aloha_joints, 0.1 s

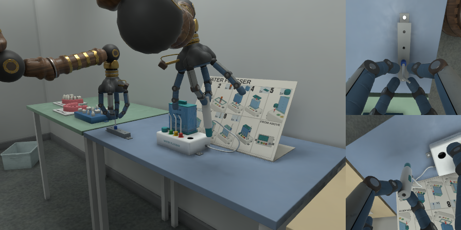R joints 46 40 -78 99 24 -107 17, 681 -243 221, 14 -24 -96, 94 35 5, 15, tips 0 -17 177, 115 0 177, 1 18 177, -120 0 176. L joints 2 13 2 88 0 -101 42, 640 274 92, 0 0 -100, -69 -72 0, 27, tips 0 23 179, 23 0 179, 0 -23 179, -23 0 179. Torso joints 584. Base. Camera 33 -781 365, 66 71 -23, 73 -68 -1
[0.033, 0.231, 0.035, 1.540, -0.004, -1.765, 0.739, 0.14, 0.000, 0.023, 0.179, 0.023, 0.000, 0.179, 0.000, -0.023, 0.179, -0.023, 0.000, 0.179, 0.804, 0.692, -1.370, 1.733, 0.413, -1.863, 0.290, 0.08, 0.000, -0.017, 0.177, 0.115, 0.000, 0.177, 0.001, 0.018, 0.177, -0.120, 0.000, 0.176, 0.584, 0.000, 0.000, 0.000]

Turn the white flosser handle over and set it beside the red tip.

[0.033, 0.232, 0.036, 1.542, -0.004, -1.768, 0.738, 0.14, 0.000, 0.023, 0.179, 0.023, 0.000, 0.179, 0.000, -0.024, 0.179, -0.023, -0.001, 0.179, 0.729, 0.652, -1.328, 1.751, 0.268, -1.885, 0.592, 0.00, 0.000, 0.004, 0.164, 0.115, 0.000, 0.177, 0.000, -0.014, 0.156, -0.120, 0.000, 0.176, 0.583, 0.000, 0.000, 0.000]
